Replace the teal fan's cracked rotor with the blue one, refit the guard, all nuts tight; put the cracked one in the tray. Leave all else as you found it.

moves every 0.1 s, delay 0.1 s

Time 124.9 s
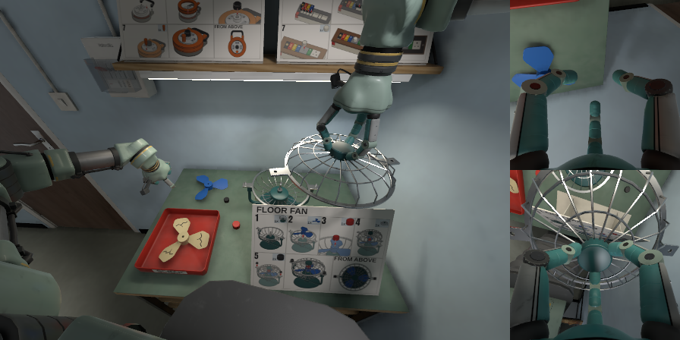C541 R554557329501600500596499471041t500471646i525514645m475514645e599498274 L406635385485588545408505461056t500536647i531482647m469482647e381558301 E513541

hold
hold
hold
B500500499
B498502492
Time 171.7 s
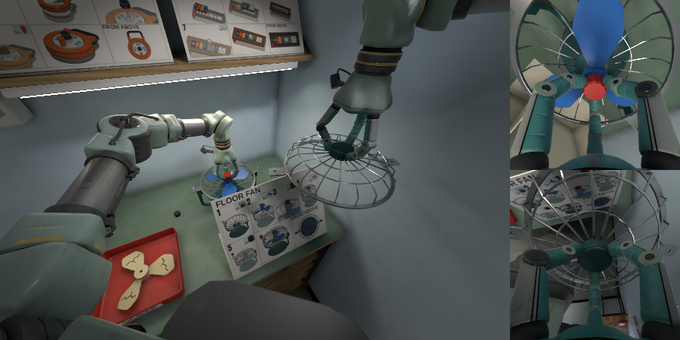C541 R554557329501600500596499471041t500472646i524514645m475514645e598498273 L475631386500600500494500600026t500521645i518490645m482490646e432554332 E513541

Rt499529486 L500497498500582500500i472516481m530517479
Rt499529486 L500497498500582500500
Rt499529486 L500497498500581500500
Rt499529486m535479477 L500497498500581500500
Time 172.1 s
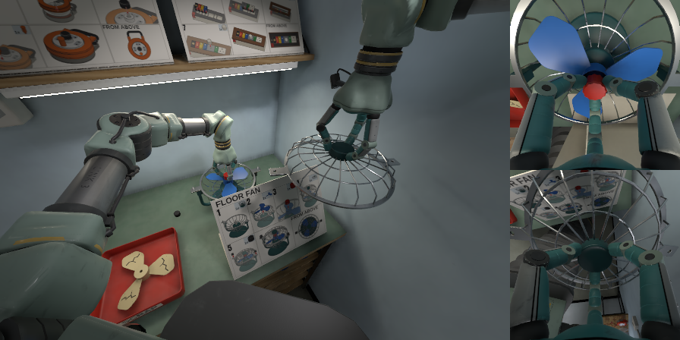C541 R554557329501600500596499471041t500472646i524514645m475514645e598498273 L475631386500600500574500567026t500521645i518489645m482490646e433553332 E513541

Rt499528486 L500497498500581500500
L500497498500582500500
L500498498500582500500
Rt499528486m535479476 L500498498500582500500
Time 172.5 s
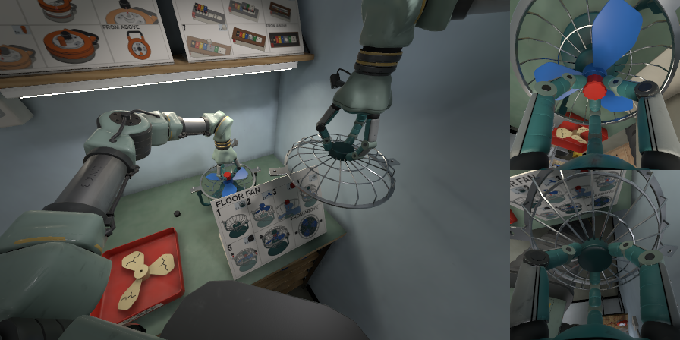C541 R554557329501600500596499471041t500472646i524514645m475514645e598498273 L475631386500600500599500485026t500521645i518489645m482490646e433552332 E513541

Rt499529486 L500497498500582500500
Rt499529485m536478475 L500497498500582500500
Rt499529486 L500497498500582500500
Rt499529486m535479476 L500497498500581500500
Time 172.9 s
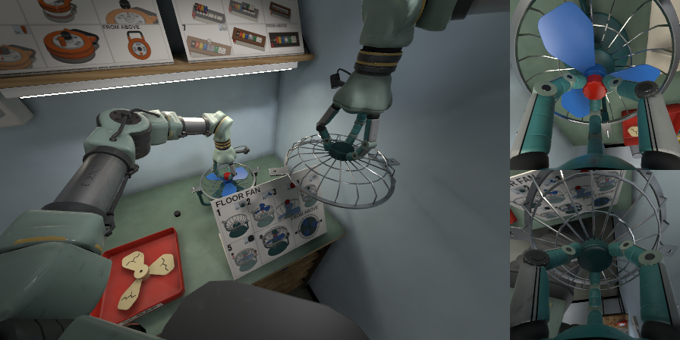C541 R554557329501600500596499471041t500472646i525514645m475514645e598498273 L475631386500600500551500414026t500521645i518489645m482490646e433551332 E513541

Rt499529486 L500497498500568500500
Rt499528486m535479477 L501497498500545500500
Lt500488494i485509492m516509491
Lt500501500i499500500m501500500
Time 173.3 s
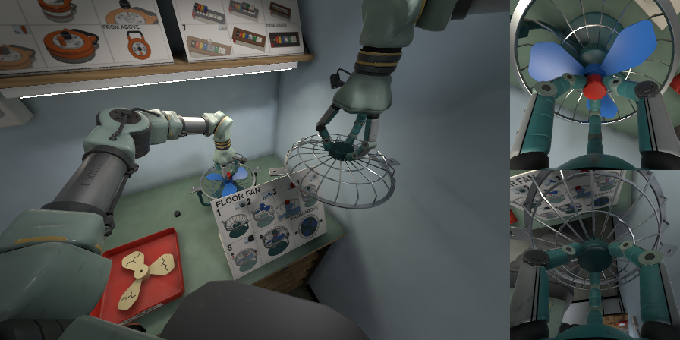C541 R554557329501600500596499471041t500472646i525514645m475514645e598498273 L475631386500600500494500400026t500521645i518489645m482490646e433551332 E513541

Rt499528486m535479476 L501496498t500501500i501499500m499499500
Rt499528485 Lt500502500i502499500m498499500
Rt499529485m536478475 L500497498t500503500i503499500m498498500
Rt499529486i468481480 Lt500505500i505498500m496497500
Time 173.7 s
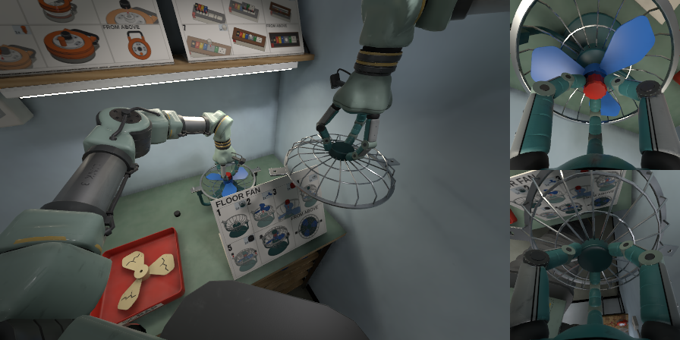C541 R554557329501600500596499471041t500472646i525514645m475514645e598498274 L475630386500600500492500400032t500524646i521488646m479488646e433550332 E513541

Rt499529485i468481479m537478473 Lt500505500m496497500
Rt499529485m537478474 Li503498500
Rt499529485m536478475 Li502498501
Lt500501501
L500499498500496500500
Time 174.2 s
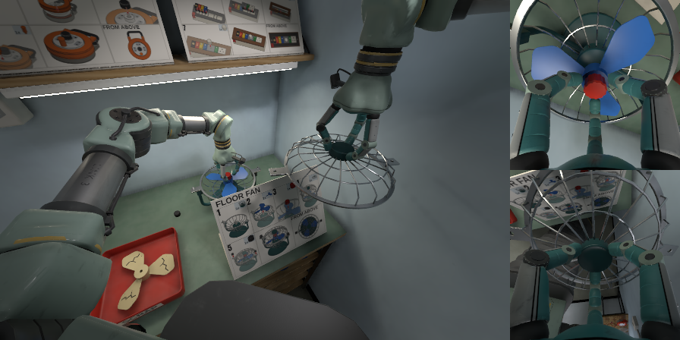C541 R554557329501600500596499471041t500472646i525514645m475514645e598498274 L475630387500600500492500400042t500529646i525485646m475486646e433550332 E513541

L500499498500478500500
L500500498500457500500m499500500
L500500498500441500500
L500499498500433500500
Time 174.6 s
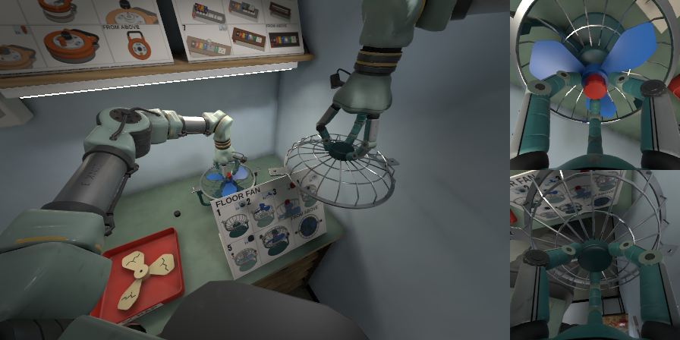C541 R554557329501600500596499471041t500472646i525514645m475514645e598498274 L475631386500600500518500402043t500530647i526485647m474485646e433551332 E513541

L500499498501430500500
L500498498501429500500
Rt499529485m536478474 L500499498500429500500
Rt499529485 L500498498500429500500
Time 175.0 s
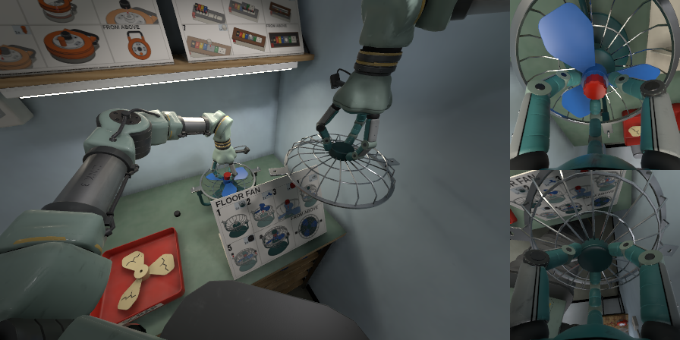C541 R554557329501600500596499471041t500472646i525514645m475514645e598498274 L475631386500600500581500441043t500530647i526485647m474485646e433552332 E513541

Rt499529485 L500499498500429500500e504502500
L500498498500428500500
L500498498500428500500
Rt499529485m537478474 L500498498500432500500t500495500i497502500m503501500
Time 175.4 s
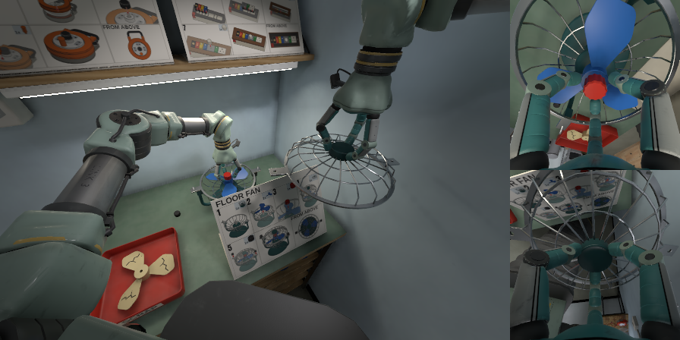C541 R554557329501600500596499471041t500472646i525514645m475514645e598498274 L475631386500600500599500515043t500530647i526485647m474485646e433552332 E513541

Rt499529485 L500499498500451500500t500494500i496503500m504502500
Rt499529485 L500499498500473500500t500494500i496503500
Rt499529485m536478474 L500498498501491500500t500496500i496503500m504502500
Rt499529485 L500498498501500500500t500497500i496502500m504502500
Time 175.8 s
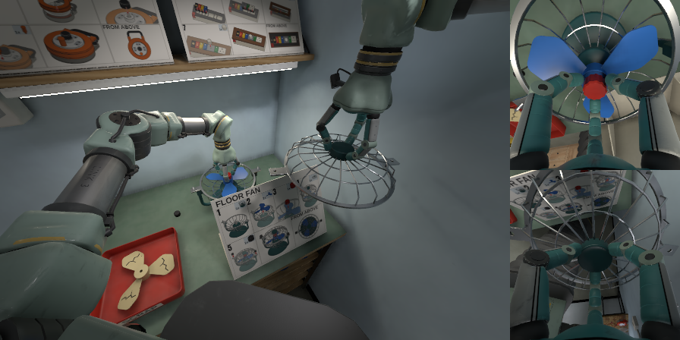C541 R554557329501600500596499471041t500472646i525514645m475514645e598498274 L475631386500600500579500561034t500524647i522487647m477487646e432552332 E513541

Rt499529485 L500498498500503501500t500498499i499500500m501500500
Rt499529485 L500498498500507501500t500488495i486508493m513507494
Rt499529485m537478474 L500498498500525500500t500479490i476514486m523513487
Rt499529485 L500498498500546500500t500479489i476514485m523513486
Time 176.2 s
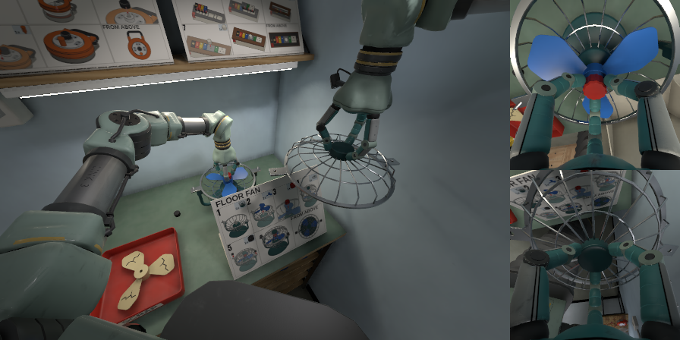C541 R554557329501600500596499471041t500472646i525514645m475514645e598498273 L475631386500600500582500557028t500522646i519489646m481489646e433552332 E513541

Rt499529485 L500498498500563500500t500481490i479514486m521512487
Rt499529485m536478474 L500498497500571500500t500483491i481513488m520510489
Rt499529485 L500497497500574500500
Rt499529485 L500497497500575500500t500481490i479515486m522511487
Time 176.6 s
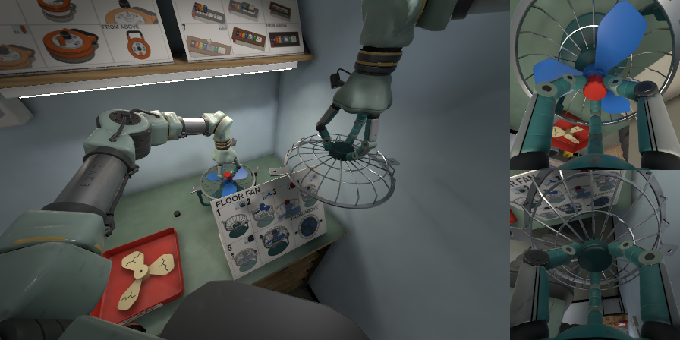C541 R554557329501600500596499471041t500472646i525514645m475514645e598498273 L475631386500600500600500496026t500521646i518489645m481490645e433551332 E513541

Rt499529485 L500498498500575500500t500479490i477516485m524512486
Rt499529485 L500497498500575500500t500479489i476516484m525513485
Rt499529485 L500497498500575500500t500478489
Rt499529485 L500497498500573500500t500479489
